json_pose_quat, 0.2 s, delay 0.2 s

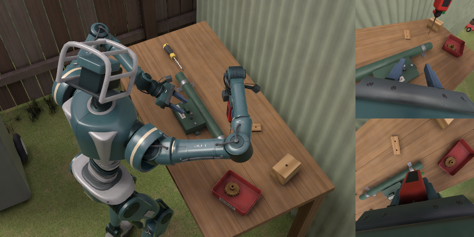R 448 -283 269, 0 -1 -100, -61 -79 1, 42. L 389 -60 164, 39 -72 -57, -88 -47 0, 52. Base. Camera -491 -907 1678, 43 43 -80, 68 -73 -3
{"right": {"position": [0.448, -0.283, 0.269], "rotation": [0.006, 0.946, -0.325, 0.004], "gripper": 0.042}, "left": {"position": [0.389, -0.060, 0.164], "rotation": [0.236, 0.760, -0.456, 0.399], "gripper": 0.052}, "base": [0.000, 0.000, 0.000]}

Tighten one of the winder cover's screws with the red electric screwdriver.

{"right": {"position": [0.428, -0.182, 0.266], "rotation": [0.002, 0.899, -0.437, 0.003], "gripper": 0.032}, "left": {"rotation": [0.235, 0.760, -0.455, 0.399]}}
